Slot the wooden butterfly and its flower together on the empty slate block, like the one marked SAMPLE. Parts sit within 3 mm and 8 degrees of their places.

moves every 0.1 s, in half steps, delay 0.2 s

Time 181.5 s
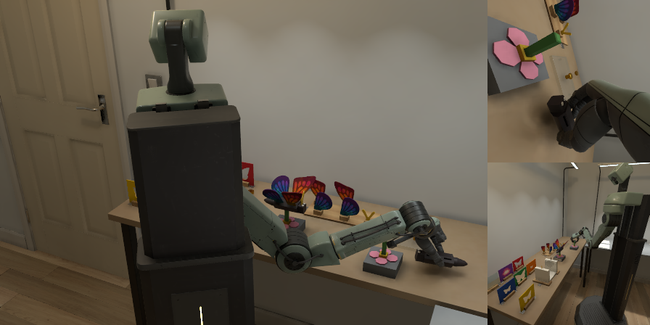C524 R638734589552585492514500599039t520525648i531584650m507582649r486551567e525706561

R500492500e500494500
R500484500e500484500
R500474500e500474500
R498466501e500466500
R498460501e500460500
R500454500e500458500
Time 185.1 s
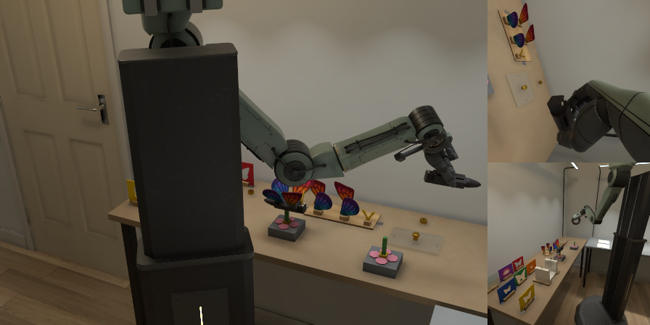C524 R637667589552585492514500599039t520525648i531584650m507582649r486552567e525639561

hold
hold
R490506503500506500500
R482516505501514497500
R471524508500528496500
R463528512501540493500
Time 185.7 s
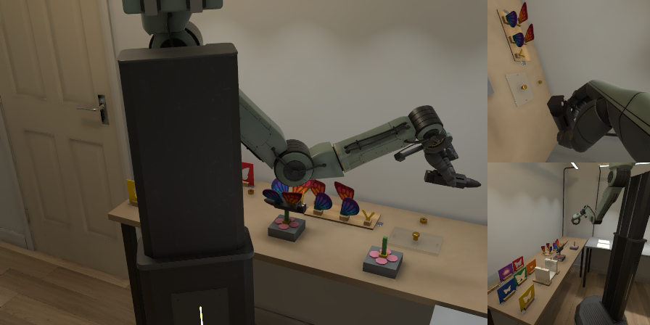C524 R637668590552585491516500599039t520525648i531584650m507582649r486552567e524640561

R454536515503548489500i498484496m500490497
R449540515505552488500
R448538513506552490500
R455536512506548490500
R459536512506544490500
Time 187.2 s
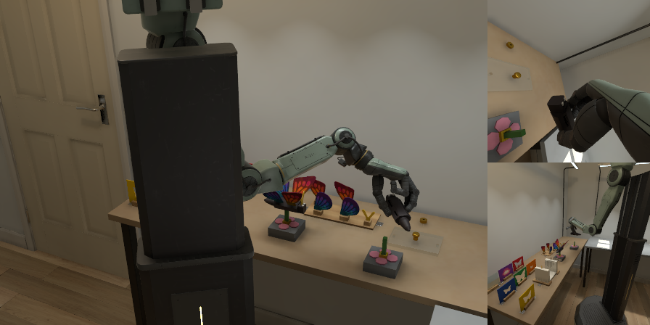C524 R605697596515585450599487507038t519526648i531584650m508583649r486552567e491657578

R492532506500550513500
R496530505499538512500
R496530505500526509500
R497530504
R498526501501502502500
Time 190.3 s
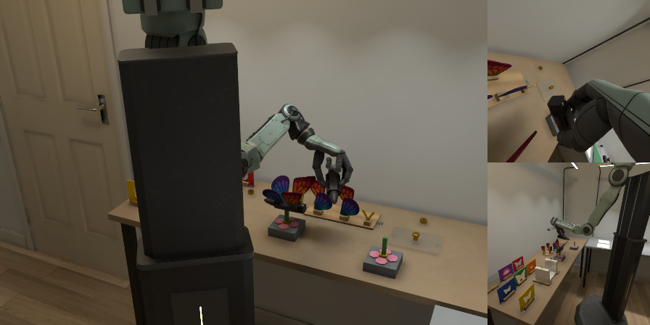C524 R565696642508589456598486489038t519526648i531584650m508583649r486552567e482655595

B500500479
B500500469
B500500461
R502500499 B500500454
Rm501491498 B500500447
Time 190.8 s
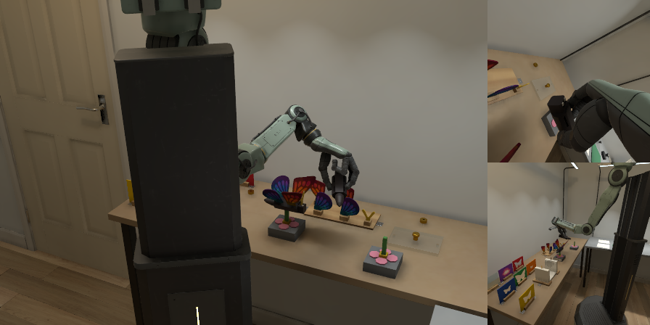C524 R571696635505589455598486484038t519525648i531584650m508583649r486552567e485655594

R501498497 B500500442
B500500439
B500500438
B499500437
B499500438
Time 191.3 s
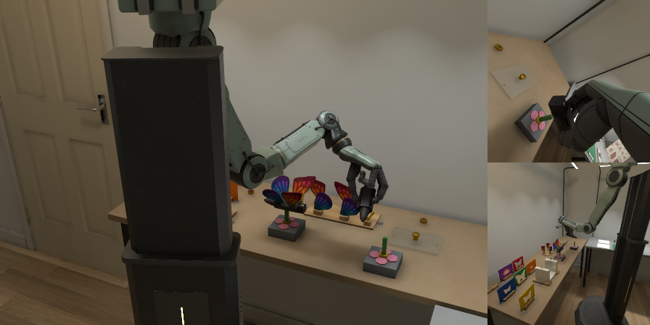C524 R590695607495589455591486462038t519526648i531584650m509583650r486552567e498655586

B500500440
B500500445
B500500451
B500500457
B500500465
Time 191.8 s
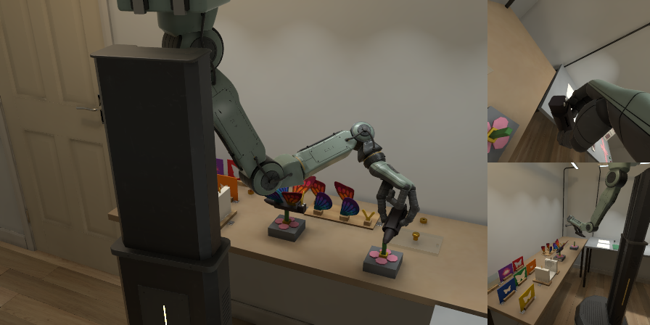C524 R601695579486589458581486444038t519526648i531584650m509583650r486552567e506655578

R499500503t504527493i497483495m499490497 B500500474
B500500483
R499498503
R499498503
hold
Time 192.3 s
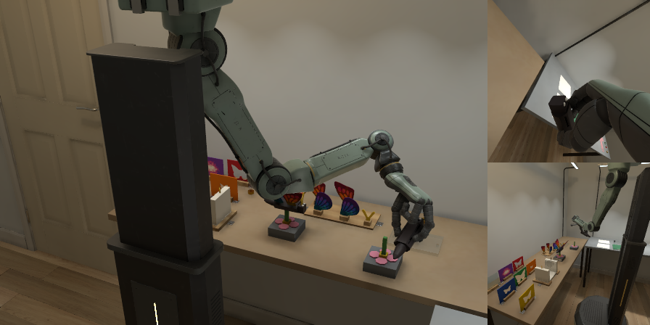C524 R605696561481589460574486434038t520526648i531584650m508582650r486552567e510655572

hold
hold
R497504513
R495508530501498497500
R491508552500490496500
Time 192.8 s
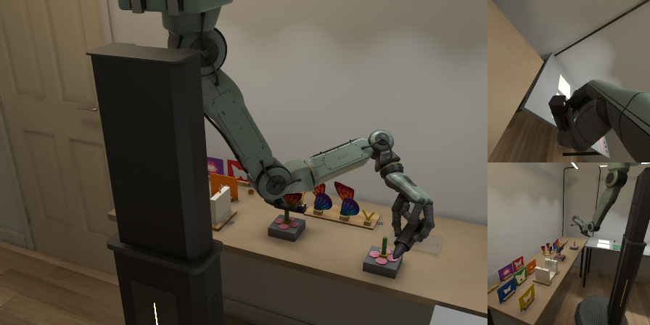C524 R605696562481589460574486434038t520525648i530584650m508582650r486552567e510655573

R487508572500484496500
R486514590494478501500
R487520601488474511500
R490524595483480520500
R494524580481488523500
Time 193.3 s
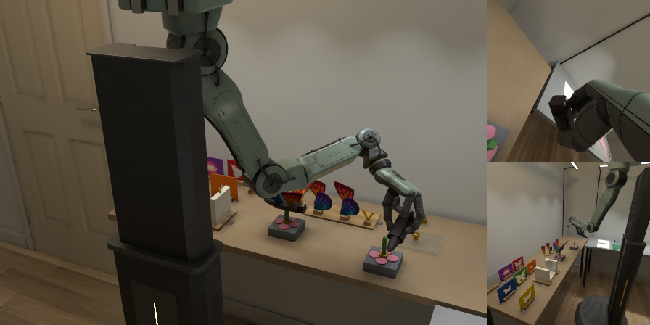C524 R602699580487588454582484446038t520525648i530584650m508582650r486552567e507655579

R495528565483492524500
R495536547488494520500
R496540531493496513500
R497536515
R497524504501500502500
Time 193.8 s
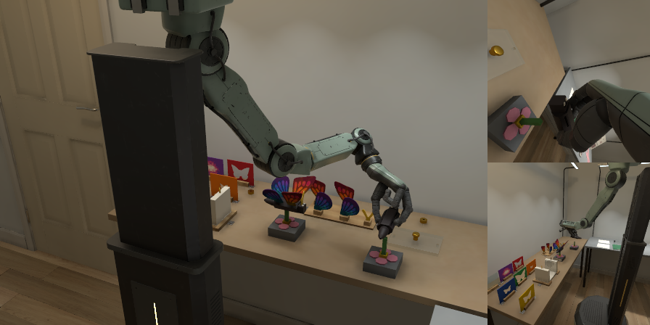C524 R600707598476576439590493456038t520525648i530584650m508582650r486552567e517645593

R500512500
hold
hold
hold
hold
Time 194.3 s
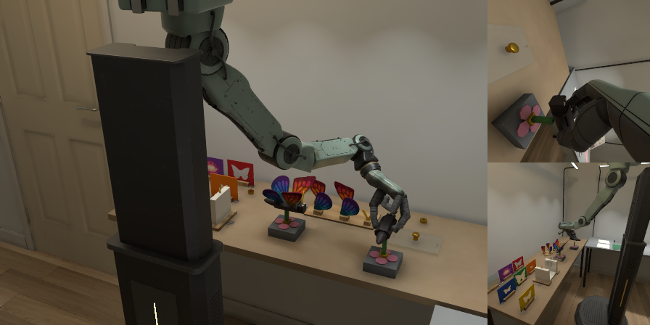C524 R599711599475575439590494457038t520525648i530584650m508582650r486552567e519644595

R502504499495500503500
R502508499489500505500
R502508499
R502506499
R500506500
R500506500
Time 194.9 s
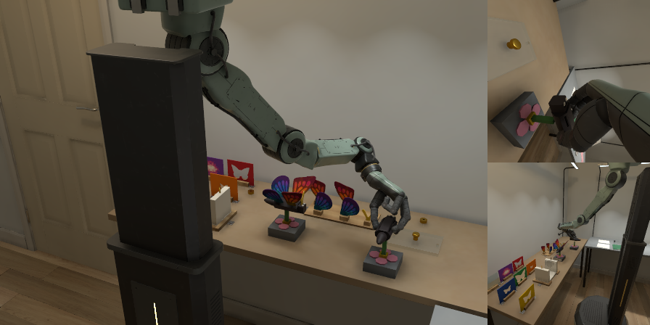C524 R600713599473571435590494457038t520525648i530584650m508582650r486552567e522640597

R500506500
R500508500
R500510500
R500510500
R500508500
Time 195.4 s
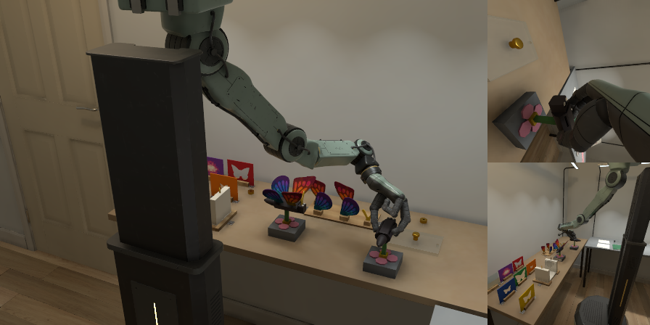C524 R600715599474572435590494457038t520525648i530584650m508582650r486552567e523639598

R498510501
R498510501
R500510500
R500510500
R500510500
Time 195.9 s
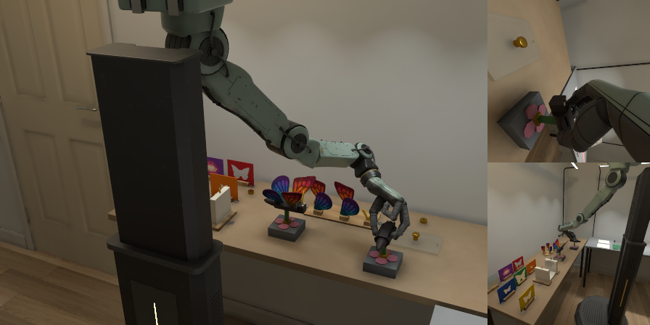C524 R599718599474572435590494457038t520525648i530584650m508582650r486552567e524638599

hold
hold
Rt503520496i499487497m500492498
Rt501507499i500496499m500497499
Rt500499500i500501500m500501500
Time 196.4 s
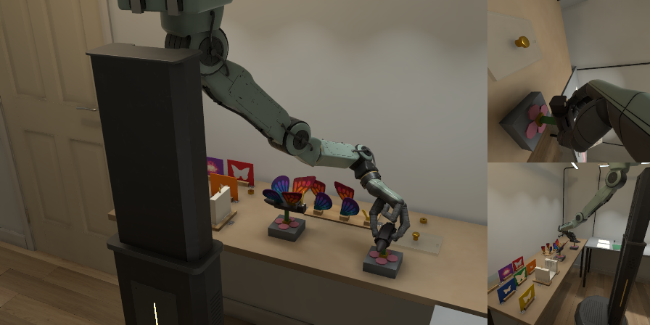C524 R600719599474572435590494457038t519525648i530584650m508583650r486552567e526636600

hold
Ri499501500m500501500
Rt501500500i500501500m500501500
Rt501497500i500503500m500503500
Rt501493500i500507500m500509500r500499504
Rt500491500i500510500m501514499r500498506
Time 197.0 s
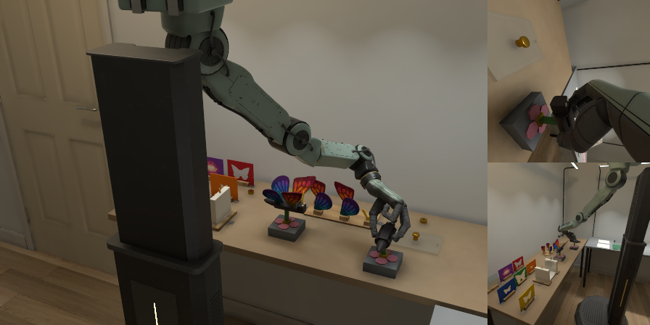C524 R600719599474572435590494457043t519523648i530586650m508585650r486552567e526636600

Ri500509500m501512499r500499506
Rm500505500r500499507
Rt500499500r500499506
Rr500499505
Rm500499500r500499503
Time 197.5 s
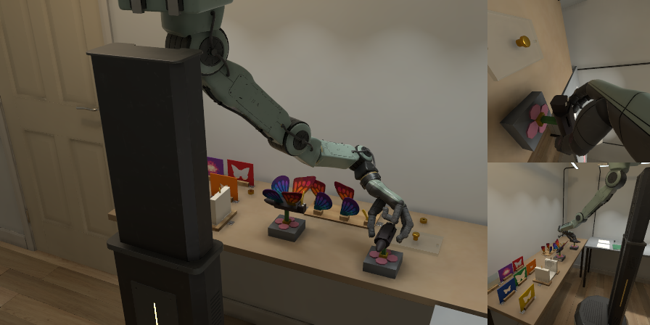C524 R599720599474572435590494457064t519514648i530597650m508599650r486550575e526636600

R500498500
hold
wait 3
R500498500
R500496500
R500486504
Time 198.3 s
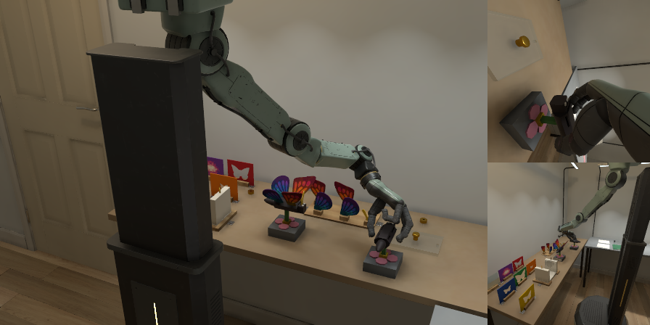C524 R599719599474572435590494457064t519514648i530597650m508598650r486548579e525636600

R502474508
R501462511
R502454513
R504460512
R502470508
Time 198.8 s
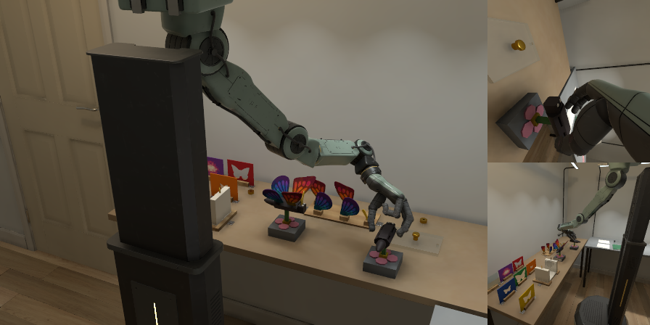C524 R600712601474572436590494457064t519514648i530597650m508598650r486548579e522639599

R502484504
hold
hold
hold
R499486507502496499500t500502500i500498500m500498500
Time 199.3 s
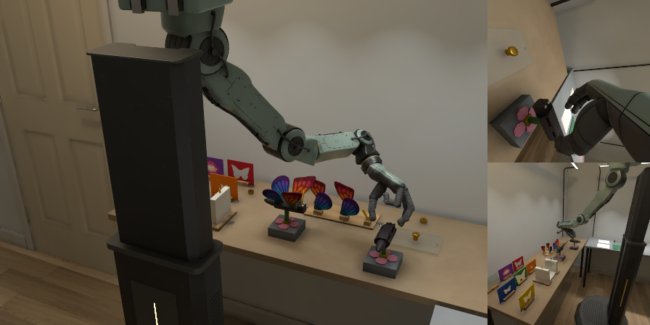C524 R600707602474572435590494457064t519514648i530597650m508598650r486548579e522639599

R500472518504492498500t500506500i500495500m500495500
R497472529509482495500t500509500i500492500m500492500
R495478534512472494500t500511500i500490500m500490500
R493484539514460493500t500511500i500489500m500489500
R495488547513450491500t500510500i500489500m500489500
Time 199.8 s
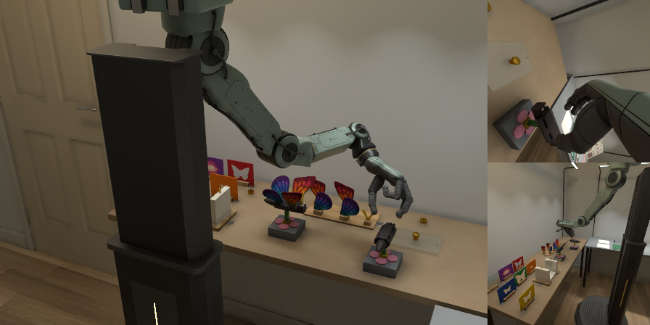C524 R601702608484576437595494469048t519522649i530590650m508590650r486548579e514646595

R492494551511444490500t500509500i500490500m500489500
R493502553508440489500t500508500i500495500m500495500
R494512555504438491500t500503500i500496500m500496500
R495518556498436492500t500503500
R496526558496436493500t500503499i500497499m500497499
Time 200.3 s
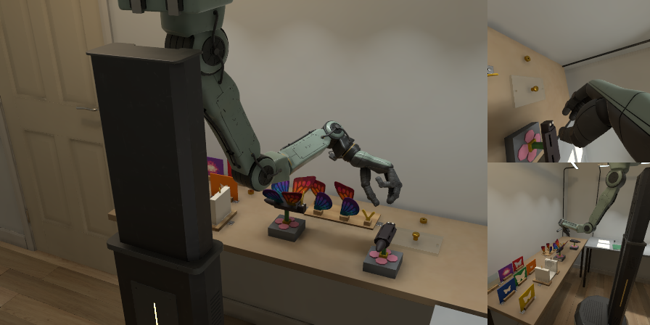C524 R601701622522581446597487521023t519535649i530577650m508577650r486548579e497657584

R495534561494436496500t500501500i500499500m500499500
R494542566493436499500
R495552573492436502500
R495564577493440504500
R495572577496448505500
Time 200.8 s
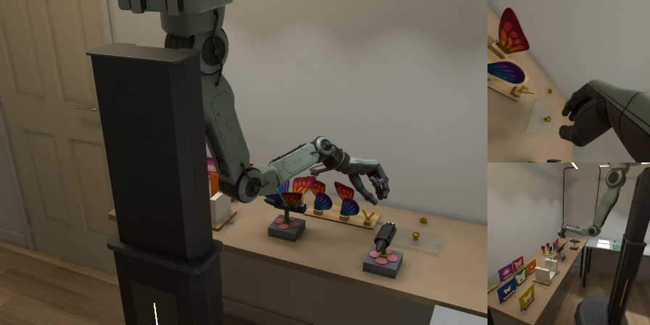C524 R601711641552577463568489573020t519536649i531575650m508575650r486548579e491660578

R495572565498460505500
R496566545500474504500
R498558526502484504500
R497550513
R499540503
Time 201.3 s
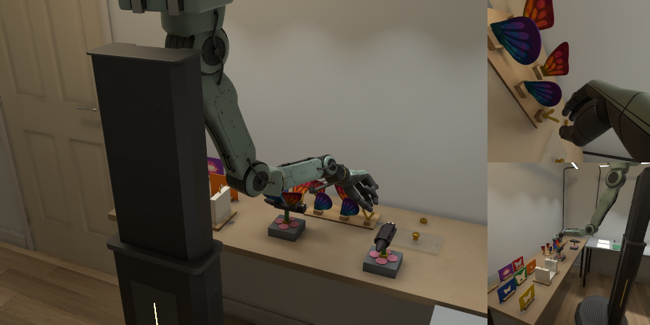C524 R600728656559578479541494591020t519536649i531575650m508575650r486548579e497657583

R501534502
R501522502
R500510500
hold
hold
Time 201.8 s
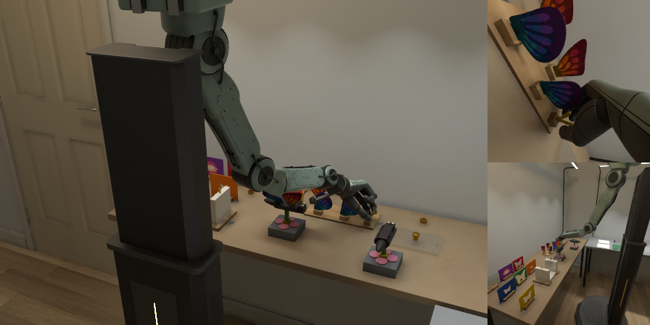C524 R600736657559578480541493591020t519536649i531575650m508575650r486548579e500656585

hold
Rt500503500i500497500m500496500
Rt500505500i500495500m500495500
Ri500495500m500495500
Rt500504500i500495500m500495500
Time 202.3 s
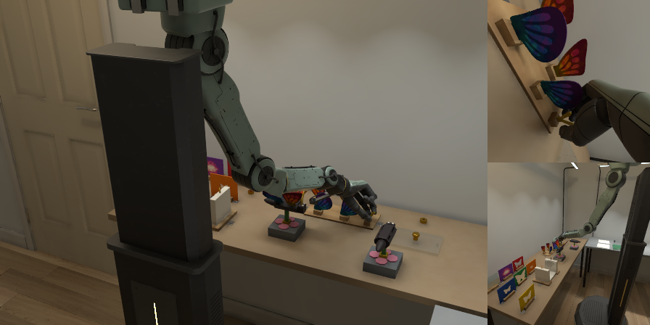C524 R600736657559578480541493591017t520537649i531574650m508574650r486548579e500656585

Rt500504500i500495500m500495500
Rt500504500i500495500m500495500
Rt500504500i500494500m500495500
Rt500504500i500495500m500495500
Rt500504500i500499499m500500499
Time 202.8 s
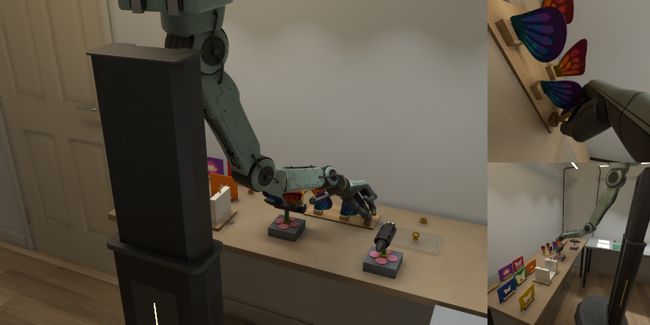C524 R600736657559578480541493591002t520545649i531566650m508566650r486548579e500656585

Rt500504498i499496498m500497498
Rt501513495i498492497m500493496r500500498
Rt502521491i497487495m499488494r500500496
Rt503523491i497486495m499487494
Rr500500496
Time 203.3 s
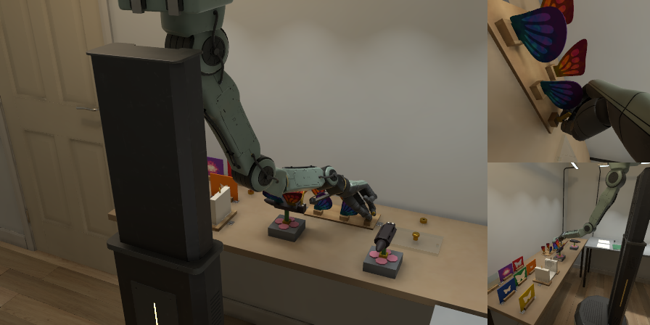C524 R600736657559578480541493591000t520547648i531564650m509564650r486548577e500656585

R498494501r500500497
R497482499r500500497
R499472498r500501497
R499466498
R501460488m498489494r500501497
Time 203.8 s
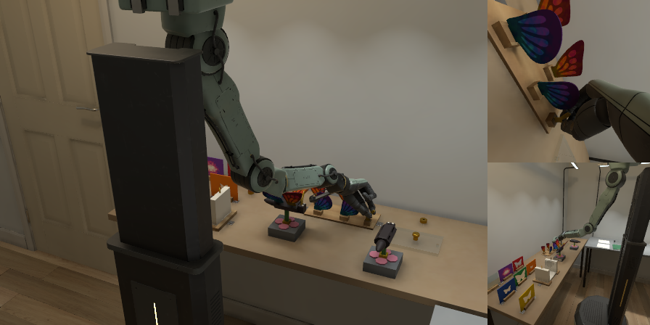C524 R600733657559578480541493591000t520547648i531563650m509563650r486548573e499656585

R505452475501500502500
R507440456r500501497
R512426440503500501500
R512420427503500501500
R513418419503502501500r500502499
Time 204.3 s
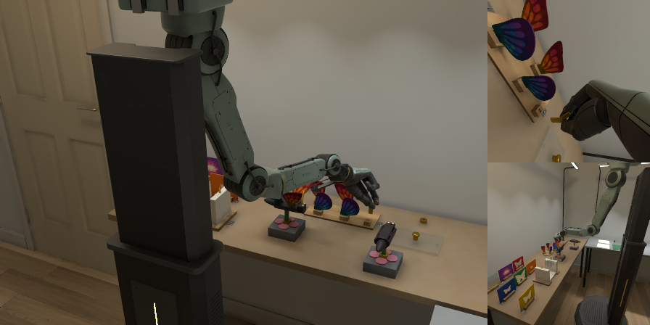C524 R601720650558579481540493591000t520547648i531563650m509563650r486550569e494659578

R513424412500502500500
R513432403497502499500
R512450401496504497500
R511476402496504497500
R507502418495502498500
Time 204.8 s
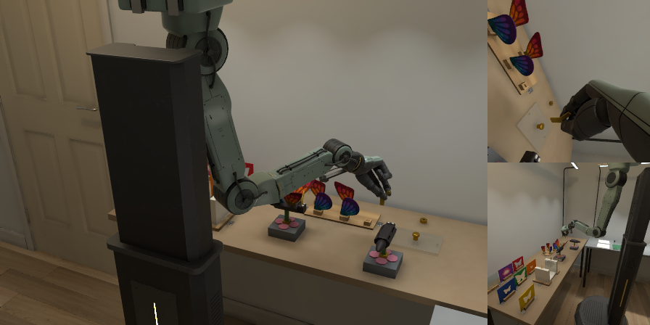C524 R604699626558579482541491591000t520547648i531563650m509563650r486552567e487662567

R507524443
R504536469497502499500
R503532487
R501522497
hold
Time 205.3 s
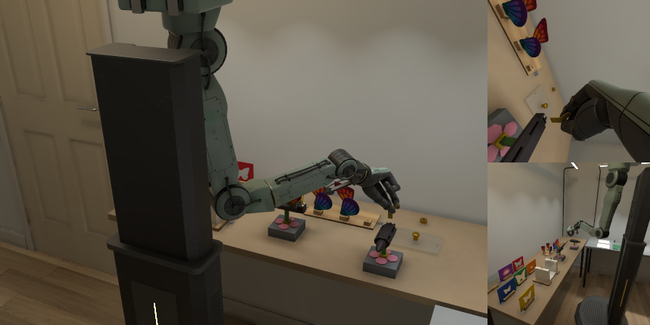C524 R605703610559578479542493591000t520547648i531563650m509563650r486552567e483663562

hold
hold
hold
hold
R503502501499498503500
R505502502500496504500
